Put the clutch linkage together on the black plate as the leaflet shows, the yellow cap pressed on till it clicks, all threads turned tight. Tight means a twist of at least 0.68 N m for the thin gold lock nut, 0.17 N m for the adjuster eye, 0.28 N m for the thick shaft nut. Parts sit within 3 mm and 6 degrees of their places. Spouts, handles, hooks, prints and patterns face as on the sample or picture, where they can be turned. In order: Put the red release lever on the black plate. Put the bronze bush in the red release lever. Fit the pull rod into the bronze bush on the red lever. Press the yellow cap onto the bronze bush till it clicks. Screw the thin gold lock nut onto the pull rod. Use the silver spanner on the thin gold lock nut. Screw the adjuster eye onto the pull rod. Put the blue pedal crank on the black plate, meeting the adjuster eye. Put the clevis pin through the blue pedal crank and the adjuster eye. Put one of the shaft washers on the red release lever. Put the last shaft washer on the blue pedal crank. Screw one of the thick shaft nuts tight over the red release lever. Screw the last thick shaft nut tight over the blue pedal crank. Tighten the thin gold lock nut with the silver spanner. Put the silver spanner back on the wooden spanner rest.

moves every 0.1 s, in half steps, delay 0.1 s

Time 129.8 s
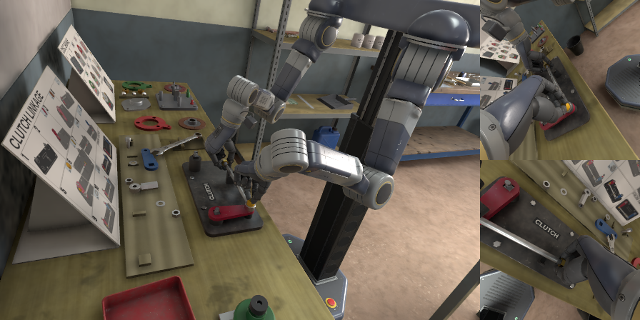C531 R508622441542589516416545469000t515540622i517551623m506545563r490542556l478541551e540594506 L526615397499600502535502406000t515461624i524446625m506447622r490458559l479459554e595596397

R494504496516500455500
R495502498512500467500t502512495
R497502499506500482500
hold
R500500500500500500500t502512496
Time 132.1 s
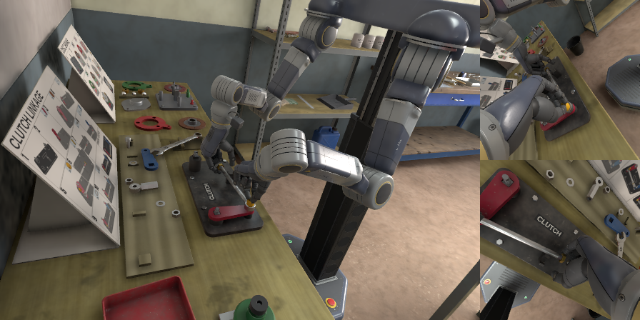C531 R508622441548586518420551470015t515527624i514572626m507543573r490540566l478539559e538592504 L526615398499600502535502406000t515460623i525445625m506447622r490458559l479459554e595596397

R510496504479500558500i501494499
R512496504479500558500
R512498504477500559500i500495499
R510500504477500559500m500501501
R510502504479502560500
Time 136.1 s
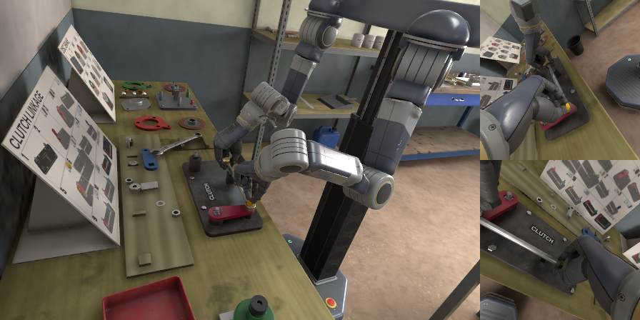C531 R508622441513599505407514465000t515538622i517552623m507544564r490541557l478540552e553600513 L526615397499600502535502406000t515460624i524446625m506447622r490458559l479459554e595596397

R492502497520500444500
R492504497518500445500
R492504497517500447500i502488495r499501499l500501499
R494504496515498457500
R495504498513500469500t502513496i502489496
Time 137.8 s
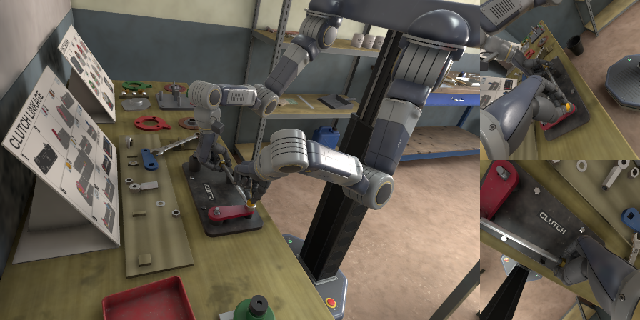C531 R508622440571566526439575476000t515535623i516556624m507545563r490543556l478542551e532585495 L526615397499600502535502406000t515460623i524446625m506447622r490458559l479459554e595596397

Ri498514501m499499508r500498507l501498506
Rt500496501i499509501m499500504r500500504l500499503
R500500500499500503500i500503500m499501504r500499503l501498504
R500498500495500515500i501497500m500500502r500500502l501499503
R503496501490500528500i501495500m500500502r500500502
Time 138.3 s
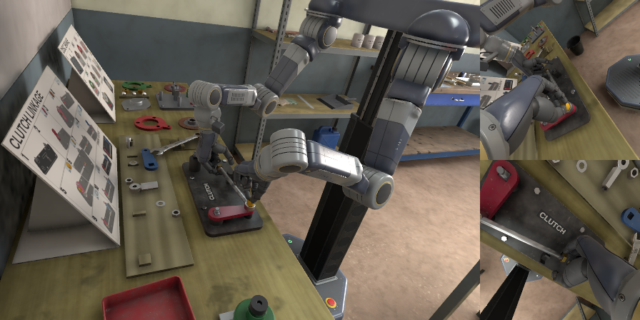C531 R507622440569567526437574476016t514527624i515572625m506544570r490541562l478539557e533586496 L526615398499600502535502406000t515460623i525445625m506446622r490458559l479459554e595596397

R508494503485500543500i500495500m500500502r500500502
R509494505481500553500m500500502r500500502l500500501
R510494504479500558500i500497500m500500502
R510494503479502558500i500496500r500499501
R510494503479502558500i500496499r500499501
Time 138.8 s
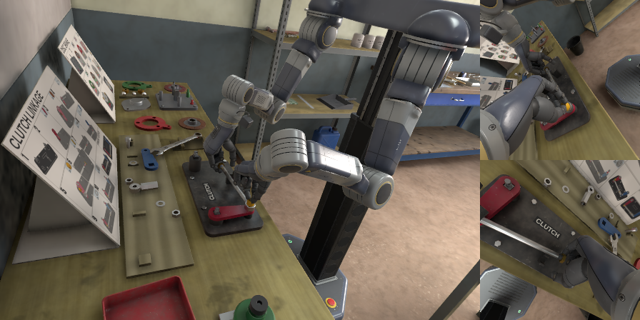C531 R508622440531594512412534467015t514527625i515569626m506544573r490541565l479539559e548598509 L526615397499600502535502406000t515460623i525446625m506447622r490458559l479459554e595596397

R510496504479500558500i500496499m500500501
R513498505477500559500
R512502504477500559500
R510502504479500560500
R510504504479500560500
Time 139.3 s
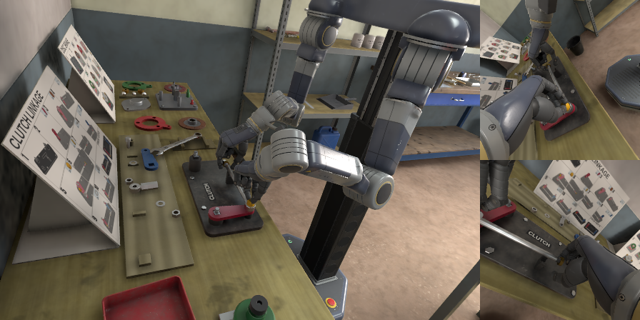C531 R509621441477597490409475466013t514527625i515566625m506544574r490540566l479539559e574602527 L526615397499600502535502406000t515460623i525446625m506447622r490458559l479459554e595596397

R510506504479500558500i500501500
R510510503480500558500e539488542
R507512501480502558500e508494529
R505512502479500558500e491500515
R503512503477500561500e481504495
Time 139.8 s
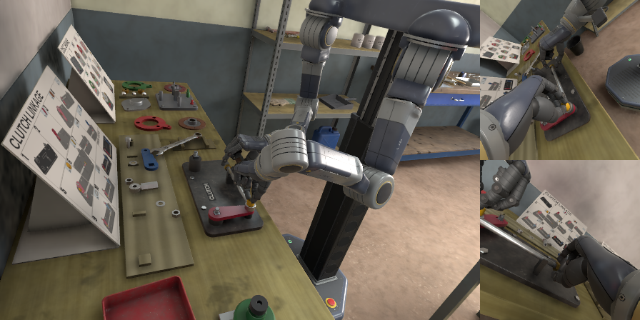C531 R510622441431567474437426477013t515527625i515566625m506544574r490540566l479539559e583600537 L526615398498600502535502406000t515460623i525445625m506446622r490458559l479459554e595596397

R504510500477500559500
R506506498481500549500
R503504497485500538500
R499502498492500523500
hold
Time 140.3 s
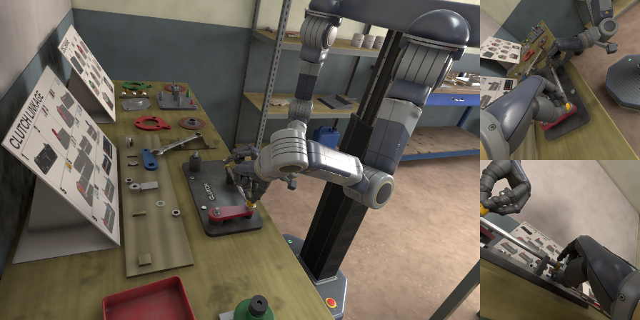C531 R510622441410527466474404491013t515527625i515566625m506544574r490540566l479539559e576602530 L526615398498600502535502406000t515460623i525445625m506446622r490458559l479459554e595596397

R498500501500500500500
hold
R500500500t501504500i500498500
R500500500499500503500t501506500i500496500
R500502500498500505500
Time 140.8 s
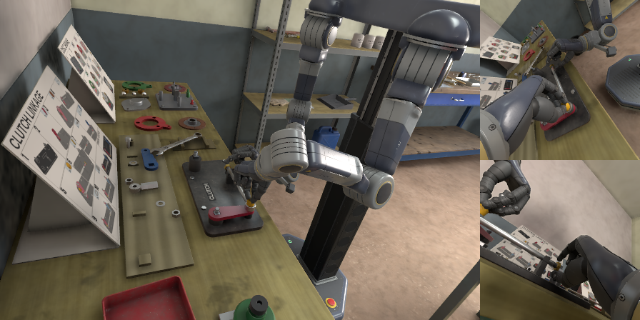C531 R510622441409523465478403492011t515529625i515565625m506544574r490540566l479539559e575602529 L526615398498600502535502406000t515460623i525445625m506446622r490458559l479459554e595596397

R500500500498500505500t500500499i500496500
R500500500i500496500
Ri500496500
R500500500501500497500i500495500
R497500499504500488500t500502500i500498500
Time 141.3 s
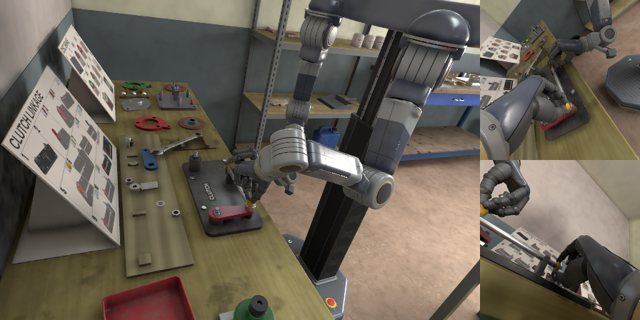C531 R510622441409520465481402493009t515528624i515560626m506544574r490540566l479539559e574602528 L526615398499600502535502406000t515460623i525445625m506446622r490458559l479459554e595596397

R496498500510500477500t501510498i501491497m500500498r500501498l500501499
R496494500515500462500t502517495i503484493m500500497r500500497l501500497
R496492500519500451500t502520494i503481492l501501497
R496492500521500446500t502521494m500500497r500500497
R495492498521500446500m500500497r500500497l501501498
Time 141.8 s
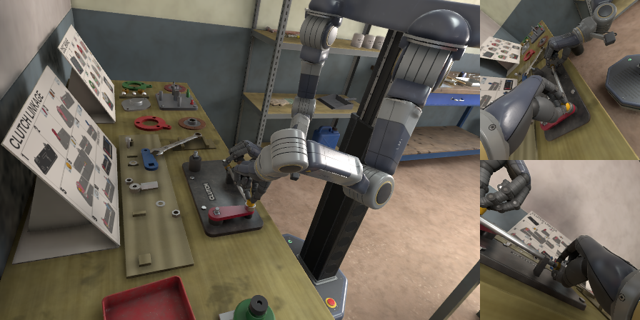C531 R509622441423557471446418480005t516531624i516557625m506544571r490540563l479540556e582600536 L526615398499600502535502406000t515460623i525445625m506446622r490458559l479459554e595596397

R495490498519500447500t501519494m500500497l500500498
R495490498519500447500i503483493m500500497r500500497l500500498
R492492497518500445500
R492494497520498444500m500500497r500501497l500501498
R491496495520498444500
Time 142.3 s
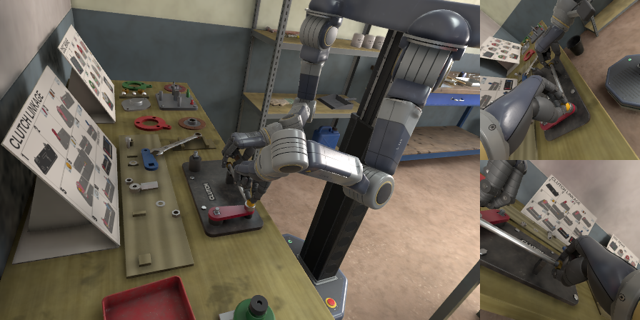C531 R508622441462591485414459469003t516532624i516555624m506544567r490540559l479540554e577602530 L526615397498600502535502406000t515460623i525446625m506447622r490458559l479459554e595596397

R491498495520498444500
R491498495520498444500t501517494i503487495m500500497r500501498l500501498
R491500495520498444500
R491500495520498444500
R491500495521500446500i500489496m500501499r499501499
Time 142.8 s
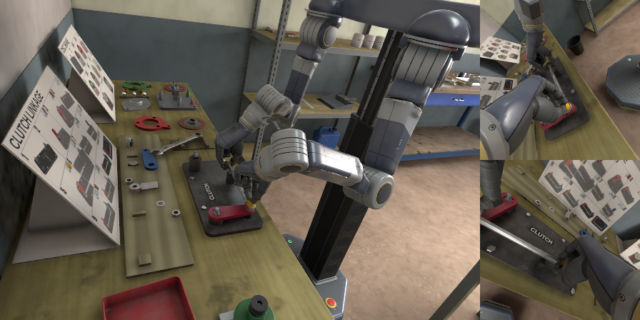C531 R508622441507600502407508465000t516538622i519551623m506544564r490542557l478541551e560601516 L526615397499600502535502406000t515460624i524446625m506447622r490458559l479459554e595596397

R491502495521500446500
R492504497518500445500i501488495r499501499
R490504497518500445500t502512496i502487495
R490504497519500447500
R492504497517500456500t502513496r500501500
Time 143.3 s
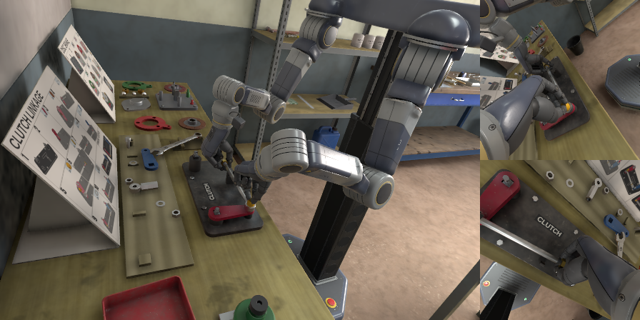C531 R508622440559578522428563472000t515539622i517549623m507545563r490542556l478542551e537590498 L526615397499600502535502406000t515461624i524446625m506448621r490458559l479459554e595596397

R495502498512500467500t502514495i502487494
R498502501505500481500
hold
R501500502500500500500t502509497i495493497
Rt503509497i494494497
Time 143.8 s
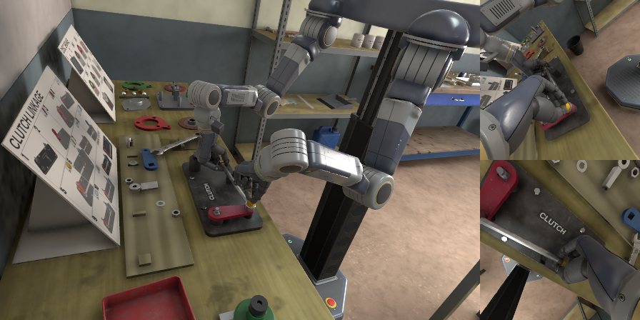C531 R508622440571565526439576476000t514543621i525546622m507545563r490543556l478542551e533585493 L526615397499600502535502406000t515460624i524446625m506448622r490458559l479459554e595596397

Rt503508497
Rt503503499i501495498 Lt500495498i498504499l500500499
R497500503t503500500i506497499
Rt503498500i507498499 L501516502t501494498r500499499
Rt502497500i504500499 Lt501493498i499505498m500499502r500499498l500499499
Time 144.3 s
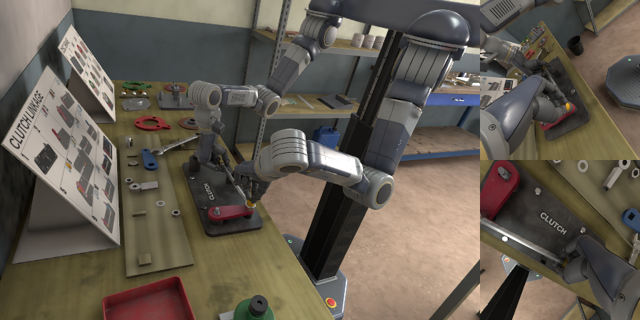C531 R508622440571566526439576476000t513542621i525548623m507545563r490543556l478542551e533585493 L526615398499600502535502406000t515460623i524445626m506447622r490458559l478459553e595596397

Rt501495500i502502499 Lt501491498i499506498
Rt501490502i499514502m500499504r500500503l500499501 Lt501496499i499504499m501497503
Rt501490502i492519502m500498507r500497506l501498505 Lr500500501l501501500
Rt501491503i488519502m500498507r500499504l500499504 Ll501501501
Rt501494502i485512500m500499507r500498506l500499503 Lm500498502
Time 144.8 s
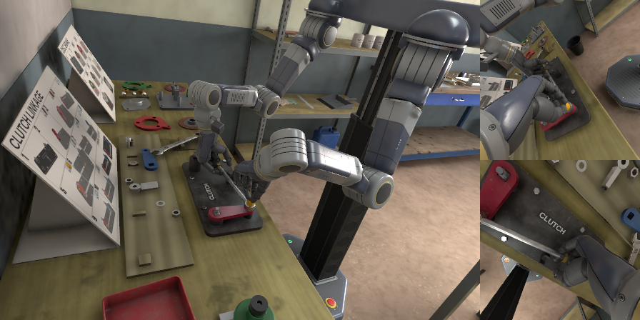C531 R508622440571566526439575476010t515531623i520567625m507543569r490541561l478540554e533585493 L526615398498600502535502406000t516459623i524445626m506447622r490458558l479459552e595596398

R500500500501500502500i487506499r500499505l500500502
R501498502496500512500i490501498m500501503 Lt500497499i499504498m500497502
R503496503492500527500t500499500i493498498r500500502l501500502
R506494504485500543500i493495499r500500501
R508494503481500553500i494494499m500500501l500500502 Lm500498502
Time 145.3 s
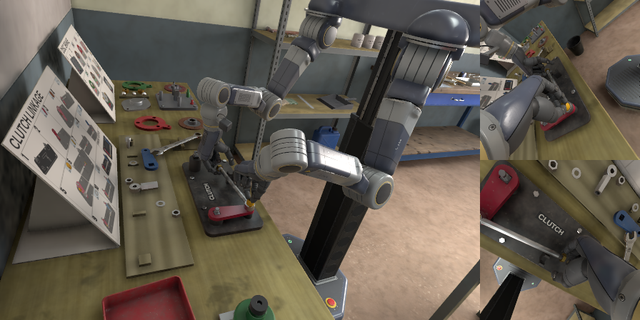C531 R507622440561576523429565473017t515527624i514574625m507544573r490540565l478540557e536588496 L526615398498600502535502406000t515459623i524445625m506446622r490458558l479459553e595596398

R510494504478500557500i494493499l500500502
R510494504479500558500i495492498 Lr500501501
R510496504479500558500i495492498 Lt500496499l500500501
R512498504479500558500i495492498
R512498504477502559500i495494499
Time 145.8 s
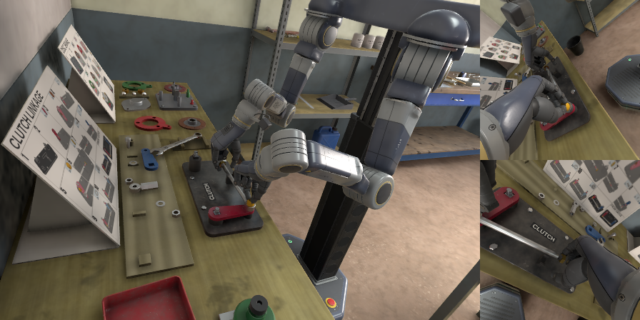C531 R508622441506600502407506465014t515527624i514568625m507543574r490540566l478540559e558601515 L526615398498600502535502406000t515460623i524445625m506447622r490459559l478459554e595596397

R512500504477502559500i495495499
R510502504479500560500i496496499
R509502505479500560500
R510506503479500558500i499501500
R510510503480500558500i500502500
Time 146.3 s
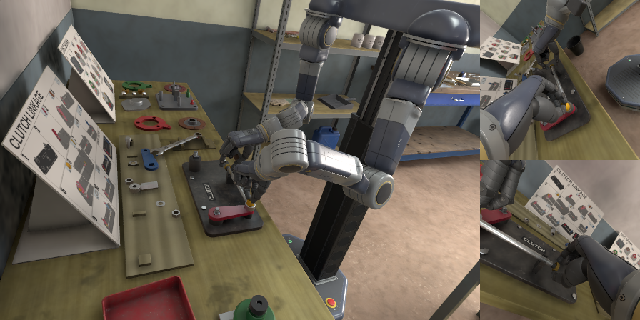C531 R509621441452586482419449471013t515527625i515564625m507543574r490540566l478540559e581601532 L526615398498600502535502406000t515459623i524445625m506447622r490459559l478459554e595596397

R508510503480500558500e515492531
R507510501480500558500
R504510500479500558500i500501500
R503510501477500559500
R504506498480500551500
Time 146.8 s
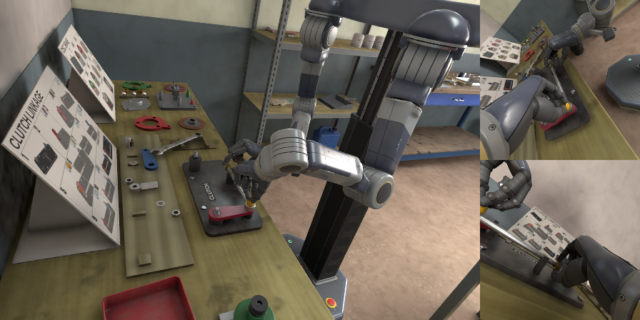C531 R510623441416544469459410485013t515527624i515566625m507544574r490540566l478540559e580601535 L526615398498600502535502406000t515459623i524445625m506447622r490459559l478459554e595596397

R504504498484500541500
R502502499490500523500
R500502500497500508500
hold
R498500501500500500500
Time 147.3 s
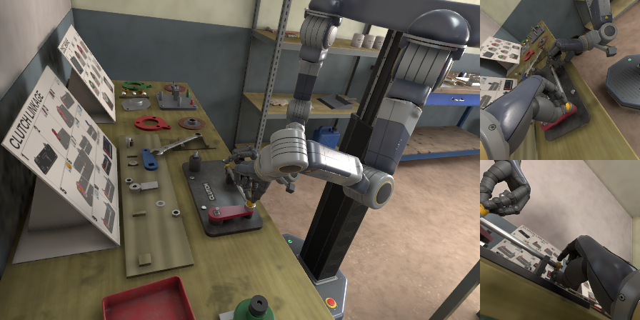C531 R510622441409524466477403492013t515527624i515566625m507544574r490540566l478540559e575602530 L526615398498600502535502406000t515459623i524445625m506447622r490459559l478459554e595596397

hold
Rt500502500i500499500
R500500500499500503500t500506500i500496500
R500502500498500505500
R500500500498500505500t500502500i500496500
Rt500499500i500495500
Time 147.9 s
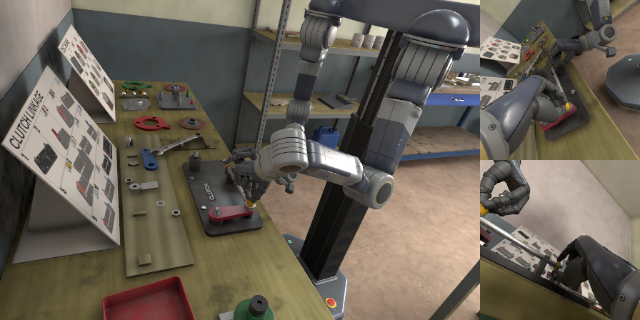C531 R510623441409521465480402493008t515530625i515563625m507544574r490540566l478540559e574602529 L526615398498600502535502406000t515459623i524445625m506447622r490459559l478459554e595596397

hold
Ri501495500
R498500501503500492500t500505499i500498499
R498498501509500479500t501513497i501491497m500500498r500500498l501500499
R496496500513502464500t502520494i503484494m500500497r500500497l501500497
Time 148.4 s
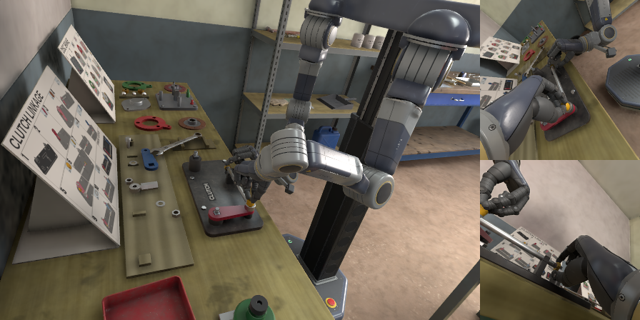C531 R510622441409523465478403493009t515528625i516560626m507544574r490540566l478540559e575602530 L526615398498600502535502406000t515459623i524445625m506447622r490459559l478459554e595596397

R496492500517502452500t502522493i504480492
R496492500519500447500m500500497r500500497
R495490498521498446500m500500497r500500497l500500498
R495490498521498446500m500500497l500501498
R495490498519498447500m500500497r500500497l500501498
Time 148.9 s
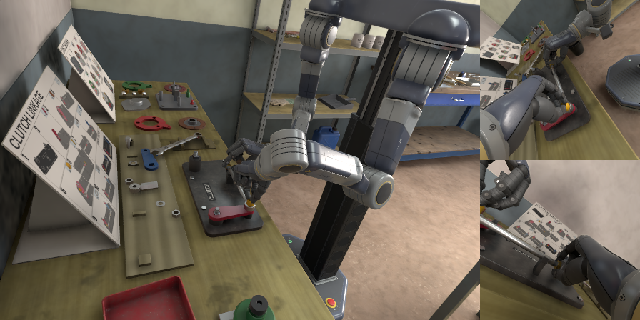C531 R509622441431568475436427477003t516533624i518558625m507544570r490540562l479540555e583600536 L526615398499600502535502406000t515459623i524445625m506447622r490459559l478459554e595596397

R492492497519500447500
R491494495520500444500m500500497r500501497l500501498
R491498495520498444500
R494498496520498444500m500500497r500501498l500501498
R494498496520498444500
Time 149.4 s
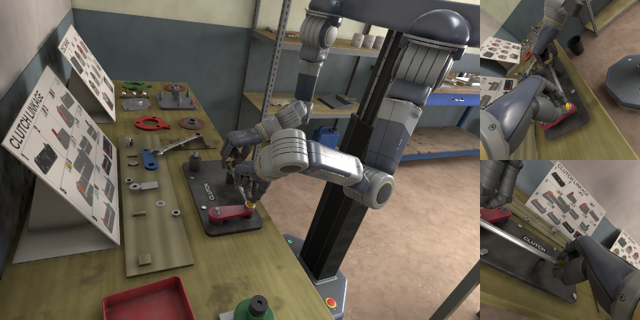C531 R508622441474596490410472467000t516536623i519554624m507544566r490541558l478541552e571602524 L526615397498600502535502406000t515460623i524446625m506447622r490459559l478459554e595596397

R491498495520498444500t502515495i500487495m500501498r500501498
R490500496520498444500
R490500496520498444500 Lt501495498r500500499l500500499
R490502496521500446500t503514495m500501499r499502499l500500499 Lt501494498i499504499
R492502497519500447500 Lt501493498i498505499m500498502r499499498l500499498
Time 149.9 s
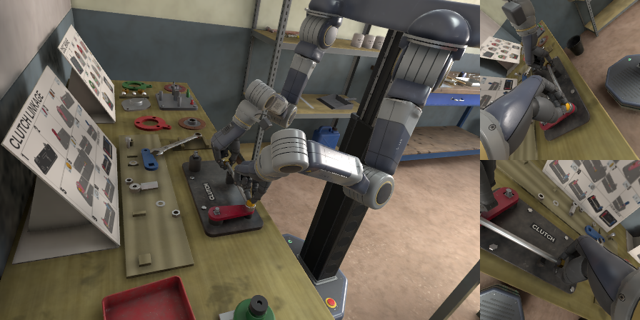C531 R508622441521598507409522465000t516539622i517551623m507545563r490542556l478542551e553599510 L526615397499600502535502406000t515460623i524446625m506448622r490459559l478459554e595596397

R492504497518500445500i502488495
R492504497519500447500t501513495 Lt501495499i499503499m500496503l501500500
R494504496518500454500i502488495
R495504498513500464500t501514495i502488495 Lt501493498i499504498m501497502
R497502499508500477500 Lt501496499i499503499
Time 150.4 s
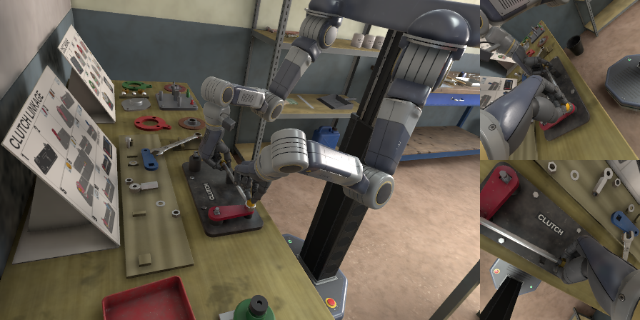C531 R507622440566571525434571475000t515540622i517550623m507545563r489543555l478542551e535587494 L526615397499600502535502406000t515460623i524446625m505448622r490458558l479459553e595596397

Ri503487495
Ri503486494
Rt502514495
Rt502513495i496487494 Lm500496503
Rt502509497i494493497
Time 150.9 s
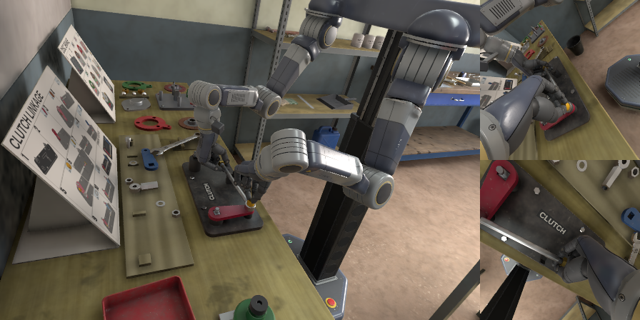C531 R508622440571565526439576477000t514544622i525546623m507545563r489543555l478542551e534585493 L526615397499600502535502406000t515460623i524445626m506448622r490458558l479459553e595596397

R499500503t502502499i498497499 Lt500497499
Rt503498500i505498499
Rt504497500i506499499
Rt502496500i503502499
Rt501495501i502503500 Lt500496499m500497502
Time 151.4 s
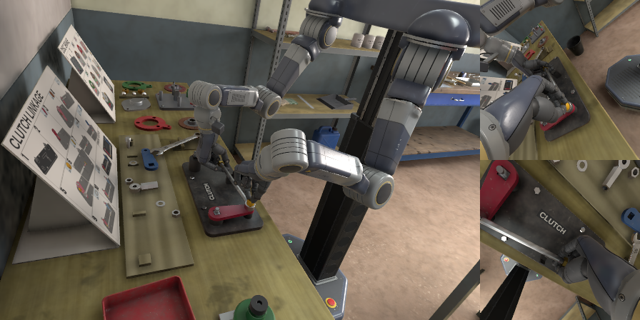C531 R507622440571566526439576477000t513542621i526549623m507545563r489543555l478542551e534585493 L526615398499600502535502406000t515460623i524445626m506447622r490458558l479459553e595596398

Rt501490502i500513501m500499505r500499502l500499501
Rt501489502i494517502m500499506r500498506l501498505
Rt501490502i488517501r500498505l501498504
Ri484511500m499500506r500498507l501498506
R498500501499500503500t500497501i487506499m499499505
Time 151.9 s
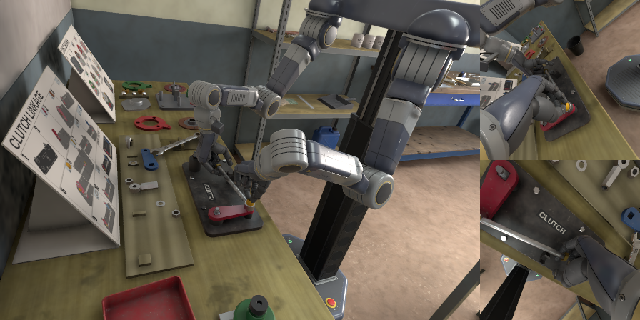C531 R507622440571566526439575477012t515530624i519569625m507544568r490541561l478540555e534585493 L526615398499600502535502406000t515459623i524444626m506446622r490458558l479459553e595596398

R501498502495500513500i491501499m500499505r500499505l501500504
R503496503491500525500t500499500i493498499m500500502r500500502l501500502
R505494502484500541500i493495499m500500502
R508494503481500553500i494494499l500500501
R510494504479500558500i495492499m500500501
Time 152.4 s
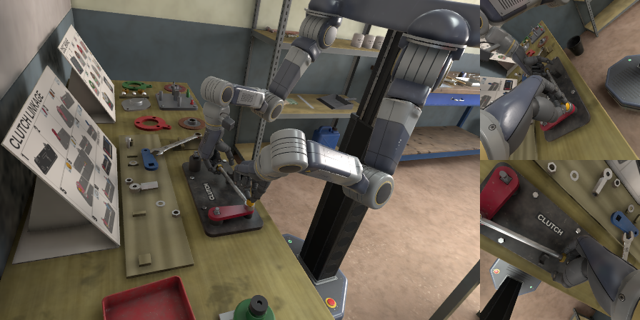C531 R507622441553583519423556470016t515527624i514574626m506543574r490540566l479539559e542593501 L526615398499600502535503406000t515459623i524445626m506446622r490458558l479459553e595596398

R512494504479500558500i495492498r500500501
R512496504479500558500i495492498
R512498502479500558500i496492498
R512498504479502558500i496493498
R512500504477502559500
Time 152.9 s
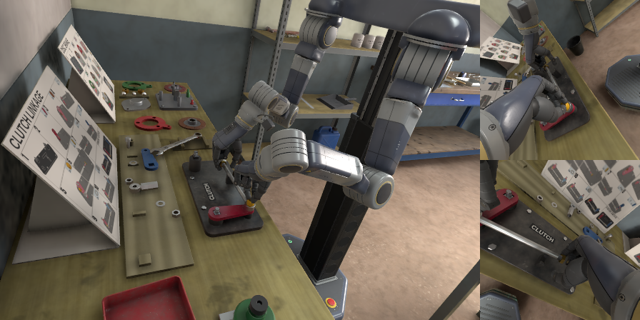C531 R508622441506600502407506465013t515527624i514568625m506543574r490540566l478539560e559601515 L526615398499600502535502406000t515459623i524445626m506447622r490458558l479459553e595596397

R510502504477500561500i498498499
R510502504479500560500i498499500
R510506503480500558500i499501500
R510510503480500558500i500501500
R508512503480500558500i500501500e515494531
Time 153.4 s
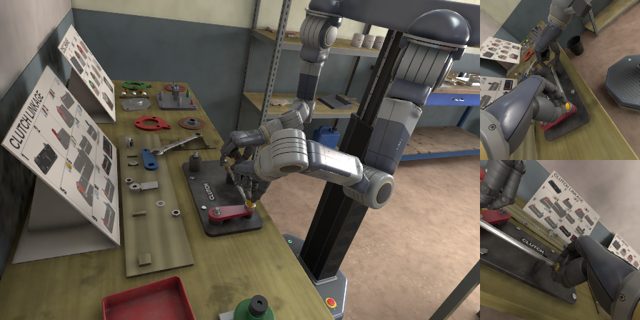C531 R509621441452586482419449470013t515527624i515565625m506543574r490540566l478539560e580601533 L526615398499600502535502406000t515459623i524445626m506446622r490458558l479459553e595596397

R507512501480500556500
R504510500479500558500
R503510501477500559500
R504506498480500551500
R504504498484500541500
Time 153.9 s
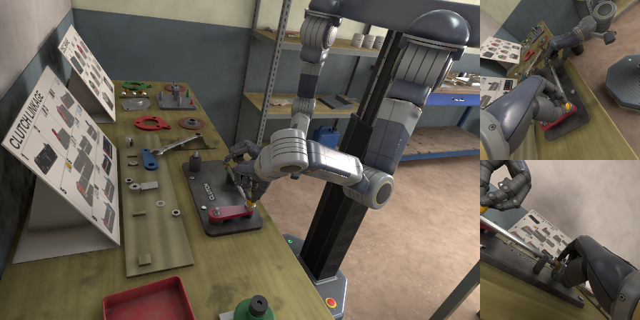C531 R510623442414540468463408486013t515527624i515566625m506543574r490540566l478539560e578601533 L526615398499600502535502406000t515459623i524445626m506446622r490458558l479459553e595596397

R501502497491500525500
hold
hold
R499500503499500503500t500501500
R499502503496500506500t500504500i500496500
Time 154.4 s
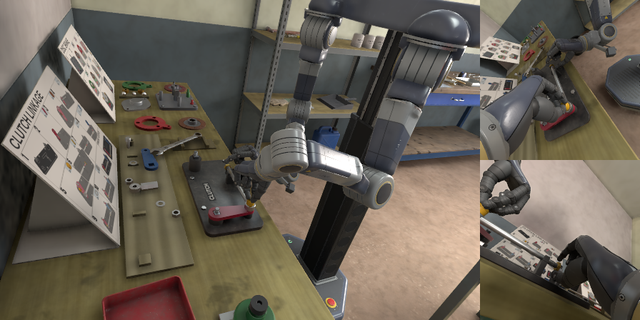C531 R510622441409524466478403492013t515527624i515566625m506543574r490540566l478539560e575602530 L526615398499600502535502406000t515459623i524445626m506446622r490458558l479459553e595596397

R499502503498500505500
Rt500504500
R498500501t500499500i500496500
R498498501501500497500i500496500
R497496499504500488500
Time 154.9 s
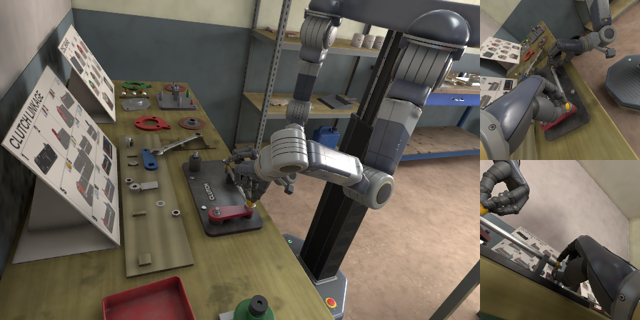C531 R510622442409521465480402493009t515529624i515562625m506543574r490540566l478539560e575602529 L526615398499600502535502406000t515459623i524445626m506446622r490458558l479459553e595596397

R497496499509500475500i501496500
R496494500516500461500t500506499i500497499r500500499
R494494500519500451500t501513497i502490497m500500497r500500497l501500498
R494494500519500447500t502520494i503483493l501500497
R495492498520500444500t502521493i504482492m500500497r500500497
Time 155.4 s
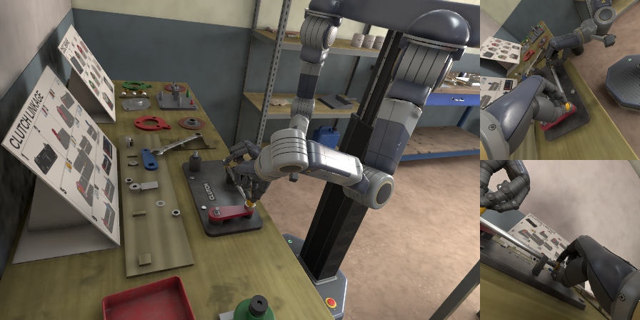C531 R509622442421553470450415482006t515530624i516559625m506543573r490540565l479539559e582600537 L526615398498600502535502406000t515459623i524445626m506446622r490458558l479459553e595596397

R494490496519500447500i503482493m500500497r500500497l501500497
R496490495519500447500m500500497r500500497
R496492495520498444500m500500497r500500497l501500498
R493494494520498444500m500500497r500500497l500500498
R491496495520498444500
